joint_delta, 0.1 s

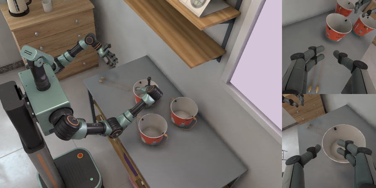R joints 45 -2 80 49 -104 45, 628 -48 237, 14 75 -65, 94 -31 -16, 38, tips 0 -28 146, 12 27 146, -12 27 146. L joints 24 36 107 74 -87 72, 568 243 238, 43 -63 -65, -70 -69 20, 21, tips 0 19 146, 12 -19 146, -12 -18 147. Torso joints 696. Base. Camera -13 -1003 1576, 35 53 -77, 86 -51 4

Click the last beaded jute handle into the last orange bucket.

R500500500500500500501t500500500i500500500m500500500 L500500500500500500504t500504501i500497501m500497501 B500500500
